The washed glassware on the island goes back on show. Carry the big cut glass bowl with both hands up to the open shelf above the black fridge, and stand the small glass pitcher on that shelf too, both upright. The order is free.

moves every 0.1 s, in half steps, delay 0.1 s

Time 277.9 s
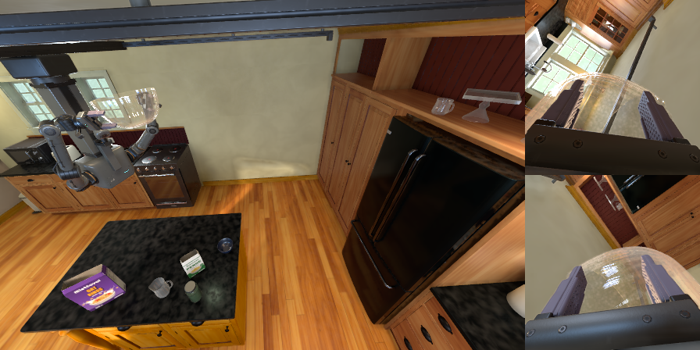C536 R292575492600498509498591541075e200645476 L317576563573501432527408528075e250642636

B501502504
hold
B500501501
B501502503
B502503507
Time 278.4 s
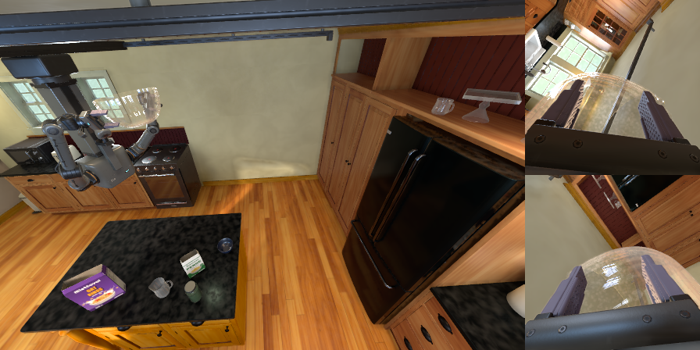C536 R294575494599498510498591541075e202645477 L318576566574501432527408528075e250642637

B503504509
B503505511
B503507513
B504508515
B504508515
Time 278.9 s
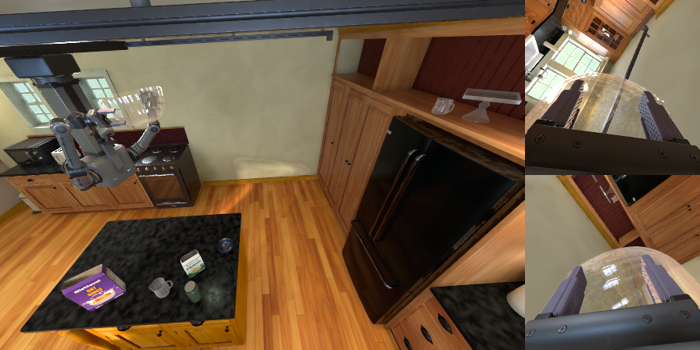C536 R300575503599498514496591541075e209645482 L321576576577501436526408529075e250642644

B504507516
B504508516
B504508516
B504508516
B504507515
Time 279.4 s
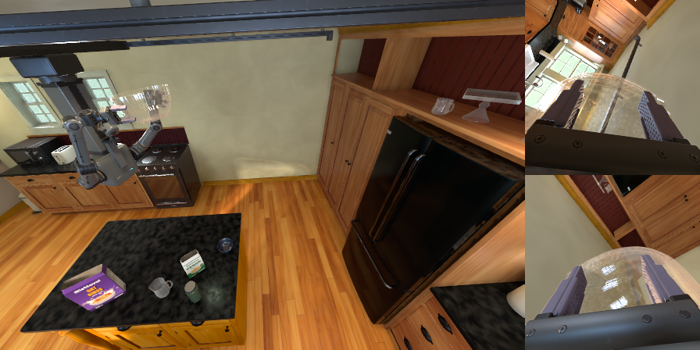C536 R308575515598498521493591541075e218645489 L324576589580501441524408531075e249642653

B503506513
B503505511
B502505509
B502504507
B501502505
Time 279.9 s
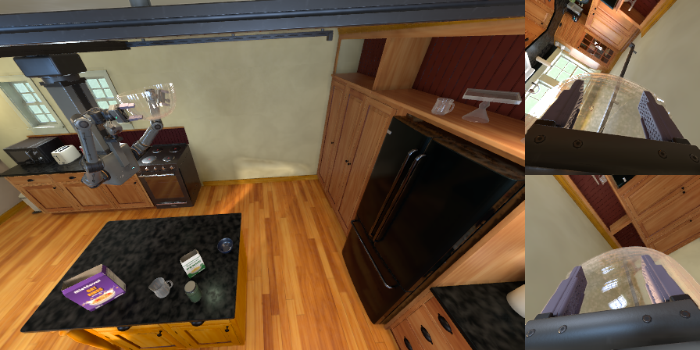C536 R313575524597498525491591540075e224645494 L326576599583501444522408532075e248642659

hold
B500501501
B501502503
B502503506
B502504508
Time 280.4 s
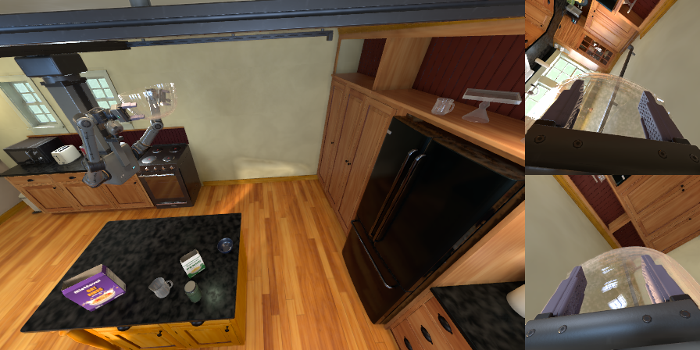C536 R314575527597498526491591540075e226645495 L326576601584501445522408532075e248642661

B503505510
B503506512
B503507514
B504507515
B504508516
